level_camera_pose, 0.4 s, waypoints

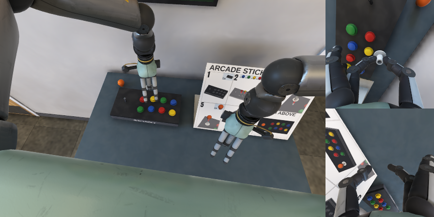R 239 551 204, -1 100 0, -48 0 -88, 37, tips 0 -28 145, 23 98 133, 0 26 146, -23 98 133. L -65 559 453, 0 100 0, -16 0 99, 12, tips 0 15 144, 23 -89 139, 0 -14 146, -23 -88 140. Base. Head 8 60. Camera 1475, 0 87 50, 100 0 0
R560638301499600500452500412037t500500500i500500500m500500500r500500500 L484640363500600500484500599012t500500500i500500500m500500500r500500500 B500500500 E500500

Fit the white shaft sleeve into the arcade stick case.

Ri500503497r500504496 L460640350500600499515501599000t500497499m500506498 E500499
